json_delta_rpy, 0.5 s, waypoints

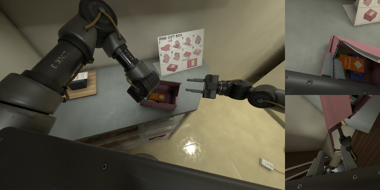R 522 -146 240, 11 97 -19, -80 -3 -60, 40. L 533 91 142, 69 2 -72, 5 -100 2, 2. Base. Head 11 54. Camera 122 14 653, 57 12 -81, 20 -98 0

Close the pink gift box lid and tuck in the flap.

{"right": {"position": {"x": 0.6, "y": 1.0, "z": 1.6}, "rotation": {"roll": 1.8, "pitch": 0.8, "yaw": -0.4}}, "left": {"position": {"x": 0.2, "y": -0.2, "z": -0.3}, "rotation": {"roll": -0.2, "pitch": 0.0, "yaw": -0.1}, "grip": 0.00}, "head": {"pan": -0.1, "tilt": 0.0}}
